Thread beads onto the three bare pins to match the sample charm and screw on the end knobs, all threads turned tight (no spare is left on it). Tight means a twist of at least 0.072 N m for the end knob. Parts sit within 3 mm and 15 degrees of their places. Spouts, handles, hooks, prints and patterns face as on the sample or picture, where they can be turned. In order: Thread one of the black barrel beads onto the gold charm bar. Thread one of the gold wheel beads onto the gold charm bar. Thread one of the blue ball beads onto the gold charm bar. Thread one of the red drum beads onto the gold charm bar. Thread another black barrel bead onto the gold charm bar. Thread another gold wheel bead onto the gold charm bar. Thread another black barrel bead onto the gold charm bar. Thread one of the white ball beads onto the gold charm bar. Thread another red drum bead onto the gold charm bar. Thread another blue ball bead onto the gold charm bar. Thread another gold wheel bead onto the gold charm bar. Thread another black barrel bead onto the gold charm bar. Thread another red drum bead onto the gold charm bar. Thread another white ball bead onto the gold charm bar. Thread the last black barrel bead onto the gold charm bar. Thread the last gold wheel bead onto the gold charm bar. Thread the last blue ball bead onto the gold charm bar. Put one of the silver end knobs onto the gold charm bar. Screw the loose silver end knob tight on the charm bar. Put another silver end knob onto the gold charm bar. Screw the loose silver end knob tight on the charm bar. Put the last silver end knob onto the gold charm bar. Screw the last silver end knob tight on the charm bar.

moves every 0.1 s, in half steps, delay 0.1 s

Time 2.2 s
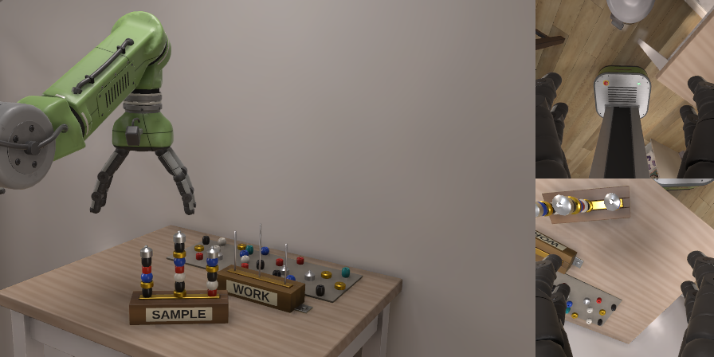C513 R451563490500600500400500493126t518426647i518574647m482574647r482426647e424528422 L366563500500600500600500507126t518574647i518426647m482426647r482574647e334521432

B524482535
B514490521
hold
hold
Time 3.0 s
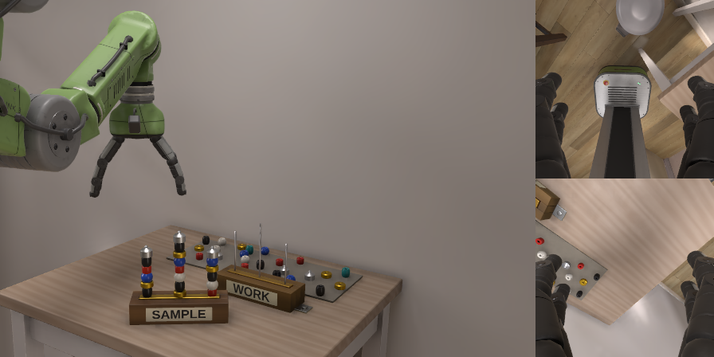C513 R445562508500600500402500481126t518426647i518574647m482574647r482426647e427528439 L359562509500600500598500519126t518574647i518426647m482426647r482574647e336521439

hold
hold
hold
hold
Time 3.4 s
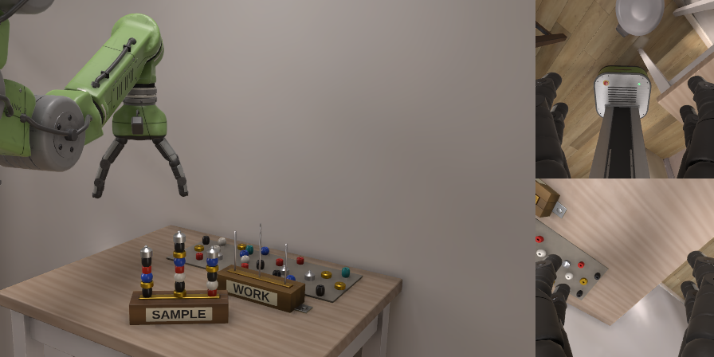C513 R445563510500600500402500481126t518426647i518574647m482574647r482426647e427528440 L359563510500600500598500519126t518574647i518426647m482426647r482574647e336521439

R524500487510490501500t500504500i500496500m500496500r500504500
R553506477520478505500t500509500i500491500m500491500r500509500
R580508464526468508500t500512500i500488500m500489500r500511500
R597506455527460510500t500510500i500489500m500489500r500511500
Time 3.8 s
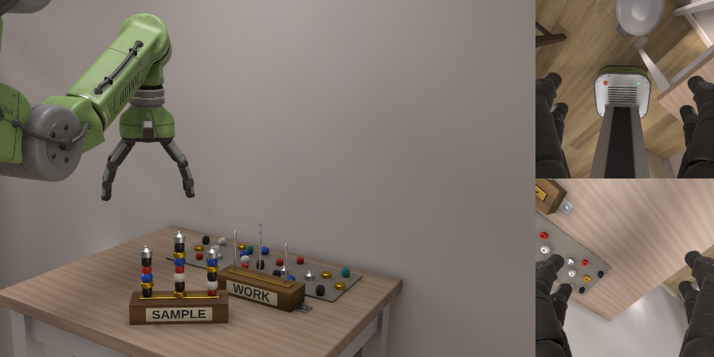C513 R451563507498600507404500474123t518431647i518569647m482569647r482431647e427531436 L359563510500600500598500519126t518574647i518426647m482426647r482574647e336521439

R605504452516456504500t500507500i500489500m500489500r500511500
R605504452500456497500t500505500i500489500m500489500r500511500
R601500456484458487500t500505500i500489500m500489500r500511500e537462528 Le500502500
R597496458473460476500t500506500i500489500m500489500r500511500e537470533 Le500504500
